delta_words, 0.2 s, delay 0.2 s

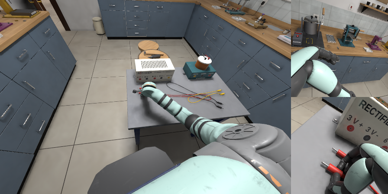R 2 587 454, -24 97 3, 11 0 99, 2, tips 15 27 90, 16 46 92, 5 36 61. L -497 43 166, -11 48 87, 98 -12 18, 81, tips 13 10 103, 18 -89 104, 3 -89 105. Base. Head -23 47. Camera 587, 5 81 58, 100 -6 0

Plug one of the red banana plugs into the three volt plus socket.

R up 31 tipnear 1 cw 4 close 2t503520489i504482488m500500496 L right 0 B500500500 E500499
